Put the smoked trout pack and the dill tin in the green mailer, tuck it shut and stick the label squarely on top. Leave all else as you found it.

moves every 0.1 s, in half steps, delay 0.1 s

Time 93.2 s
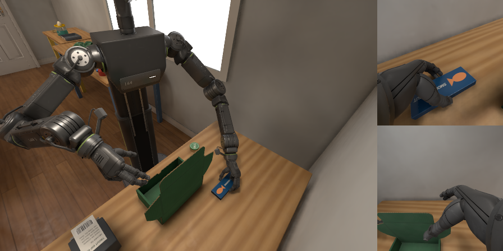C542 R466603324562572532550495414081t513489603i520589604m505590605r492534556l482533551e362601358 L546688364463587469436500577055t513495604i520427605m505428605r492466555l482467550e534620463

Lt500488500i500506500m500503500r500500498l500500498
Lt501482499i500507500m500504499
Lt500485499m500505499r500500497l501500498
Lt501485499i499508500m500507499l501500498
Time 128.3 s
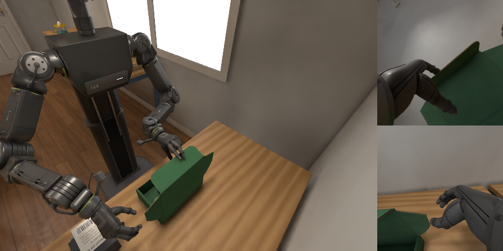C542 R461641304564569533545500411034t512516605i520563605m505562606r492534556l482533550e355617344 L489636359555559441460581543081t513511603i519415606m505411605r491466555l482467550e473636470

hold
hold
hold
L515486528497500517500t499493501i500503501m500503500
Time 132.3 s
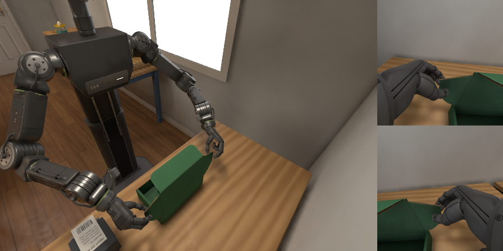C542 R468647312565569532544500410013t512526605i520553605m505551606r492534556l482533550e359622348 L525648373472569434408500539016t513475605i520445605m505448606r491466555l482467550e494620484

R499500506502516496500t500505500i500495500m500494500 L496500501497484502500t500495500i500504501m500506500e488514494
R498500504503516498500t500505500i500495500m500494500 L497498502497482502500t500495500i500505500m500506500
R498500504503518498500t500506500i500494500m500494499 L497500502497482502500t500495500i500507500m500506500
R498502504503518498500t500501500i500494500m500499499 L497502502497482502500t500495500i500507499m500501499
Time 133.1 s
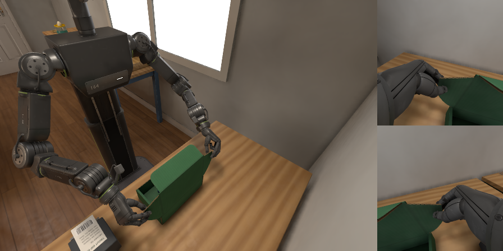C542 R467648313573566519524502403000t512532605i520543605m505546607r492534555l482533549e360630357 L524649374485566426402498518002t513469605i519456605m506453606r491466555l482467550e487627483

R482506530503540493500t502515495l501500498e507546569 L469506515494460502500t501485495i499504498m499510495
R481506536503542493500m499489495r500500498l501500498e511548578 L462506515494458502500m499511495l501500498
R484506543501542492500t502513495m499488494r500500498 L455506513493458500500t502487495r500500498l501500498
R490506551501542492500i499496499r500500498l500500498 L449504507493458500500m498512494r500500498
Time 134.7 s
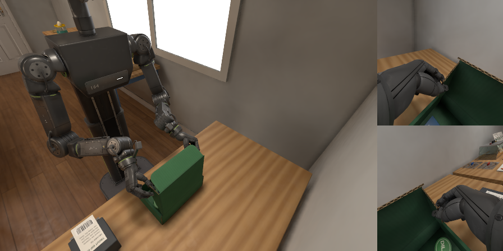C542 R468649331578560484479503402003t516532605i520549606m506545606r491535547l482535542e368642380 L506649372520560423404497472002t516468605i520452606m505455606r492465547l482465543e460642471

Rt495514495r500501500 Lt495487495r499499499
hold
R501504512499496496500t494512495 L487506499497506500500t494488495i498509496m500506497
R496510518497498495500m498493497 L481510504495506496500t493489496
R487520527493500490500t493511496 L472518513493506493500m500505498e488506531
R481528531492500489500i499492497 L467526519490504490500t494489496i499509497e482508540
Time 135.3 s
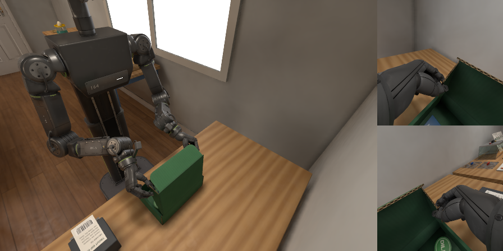C542 R467649332579559483478502403002t515532605i520549606m506545606r492536547l482535542e366643383 L505650373521559422404498473003t515469605i519451605m505455606r491464547l482465542e458643473

R477536534488502487500m500494497 L462536522486504488500
R477544534488502487500e459506532 L463542524485504486500
R476550532485504486500e459502522 L463550524485506486500t496490496
R477554529485504486500i498492498e462502520 L466554522487506485500
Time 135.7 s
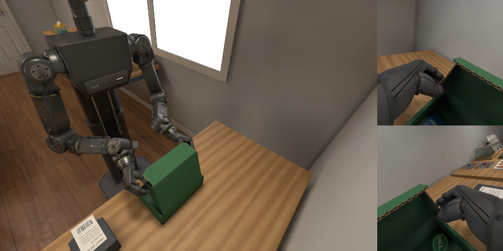C542 R463654336582552476474497403003t512532605i521549606m506546606r492536547l482535542e360644389 L500655377525552418404503472004t512469605i520451606m506454607r491464547l482465542e453644481

R479556522486502488500t498510497 L471556521488506487500
R483554517488502487500t500510497 L477554519489504488500
R485548510490502490500 L484548516490504490500
R486538505491502491500 L489538513491504491500t500490497
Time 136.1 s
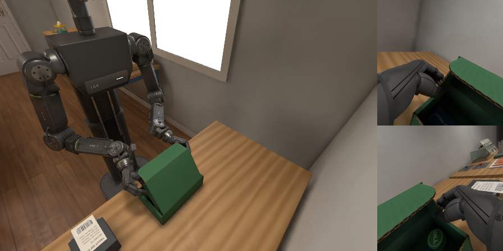C542 R459662339585543470471491405003t510532605i521549606m506546606r492536547l482535542e356645393 L497662381529543415404509472004t510469604i521451606m506454607r491464547l482465542e449645486

R491526504 L493526507
Rt501510497i498491497 Lt503490497i498510496
hold
R501504502 L497504500t505490497i497511496
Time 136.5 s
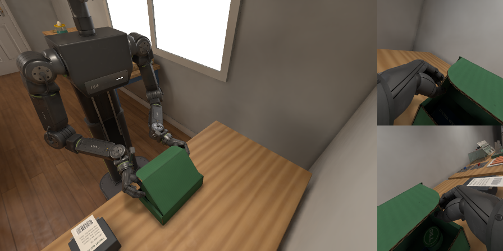C542 R457666340586539467469489406002t511532605i521548606m506545606r492536547l482535542e355645395 L496666382529539413404511473003t509469604i521452606m506455607r491464547l482465542e448645487

Lt505489497i497510497m500505498
Rt502509497
Rt503511496i497488495m499493497 Lt502492498i498508497m500503498
Rt503515494i497487494m499492496 Lt499497499i500502499m499501499
Ri497486494 L496500501t499500500i500499500m499500500
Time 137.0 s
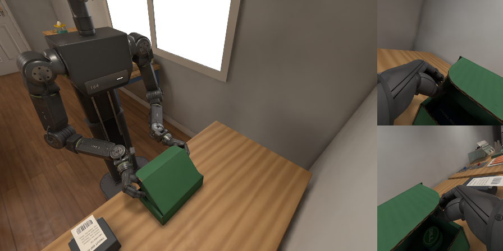C542 R457666339586539467469489406001t512533604i520547606m506545606r492536547l482535542e355645395 L496666382529539413404511473004t512469605i520452606m506454606r491464547l482465542e448645487

L490500507t499501500i500499500m499499500
Ri497488495 L486498518t500502500i500499500m500498500
L476496535t500503499i500499499m500497499
L471490548502502499500t500506500i500496499m500493500r500501501l500500501e493492552
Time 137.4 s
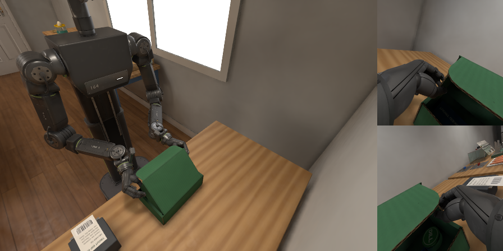C542 R457666339586540467469489406000t512533604i521546605m506544605r492536547l482535542e355645395 L494666384528540413404511474008t511471605i521448606m505452606r491464547l482465542e447645490

L481478553510510493500t501510500i500490499m500488499l500501503
L501466549521520488500t501514500i499485499m500484499r500501505l501502505
L514456544529526482500t501512500i499488500m500487499l500501503
Rt503515494i496487494m499493497 L521448539532530480500t501508500
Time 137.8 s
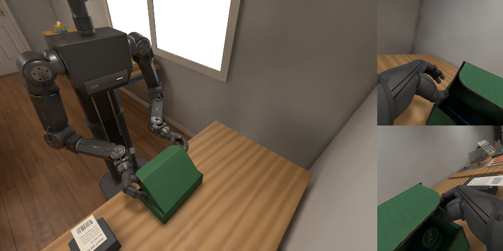C542 R457666339586540468469489405000t512533604i521546605m506544605r492536547l482535542e355645394 L492662392524546415403518483035t512484605i520436605m505437605r491465551l482467546e451642500

L518442529534532478500r501502503l500500501
L514436517535532477500r501501503
L508430501535532477500e594454518
L502428489535532477500r500499502l501500503e594456501
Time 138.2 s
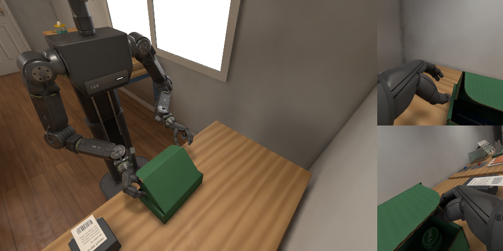C542 R458666340586540468469489405000t513532604i521546605m506544606r492536547l482535542e355645394 L495653396516560421405531504041t512488605i520434605m505434605r492467554l482467547e464635507

L495428476535532480500e592460484
L490434465535532480500
L483444456535532480500
L474456447535532477500
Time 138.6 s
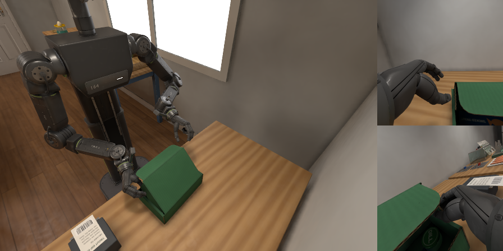C542 R458666340586540468469489405000t513532604i521546605m506544606r492536547l482535542e355645394 L494642391511573432412539527042t512488605i520434605m505434605r492466555l482467550e478630502

L466472436535534477500
L458486427534534478500
L453496421534532478500e529496400
L451504422533530481500e522494400
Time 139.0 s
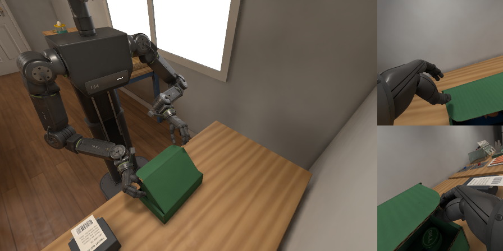C542 R458666340586540468469489405000t513532604i521546605m506544606r492536547l482535542e355645394 L488640381510583445424542550042t512488605i520434605m505434605r492466555l482467550e484629489

L465520441527522490500e514494426
L481538467520514500500e504498458
L495544486512506506500e500502483
L503542493507502507500
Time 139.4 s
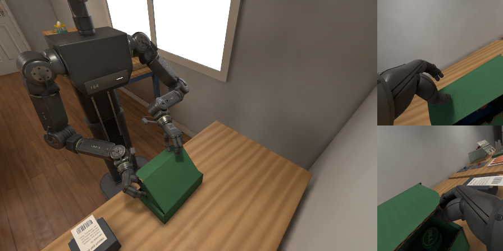C542 R458666340586540468470489405000t513532604i521546605m506544606r492536547l482535542e355645395 L484645373508589456431537562041t512487605i520434605m505434605r492466555l482467550e485629479

L508538494506500508500
L508536494505500507500
L507524495503500505500
L503514498
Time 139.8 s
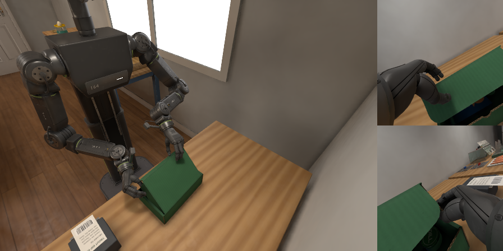C542 R458666340586540468470489405000t513532604i521546605m506544606r492536547l482535542e355645394 L485650372504591459430532563041t513488605i520434605m505434605r492466555l482467550e485629479

hold
Rt504516494i496487494m499495497
Lt499500500
hold
Rt503512496i497490496m500496498 L501502502499498498500i500503500m500503500
R497500502t501504499i499497499m500499500 L501502504493496490500i500505500m500505500
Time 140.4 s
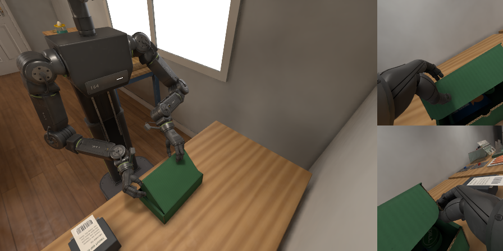C542 R458666340586540468470489405000t513532604i521546605m505544605r492536547l482535542e355645394 L485651372504591459430531564042t513488605i520434605m505434605r492466555l482467550e485629478

R494500502t500499500i500501500m500501500 L500504507486492483500i500505500
R486498508t500499500i500501500m500502500 L497506510481494477500t499494499i500501499m500501499
R474496511t500498500i500502500m500502500 L494512509479496474500t499492499i500500499m500501499r500500499l500500499
R458494513t500498500i500502500m500503500 L493516510479498474500t499491499i500502500m500503499r500500498l500500498
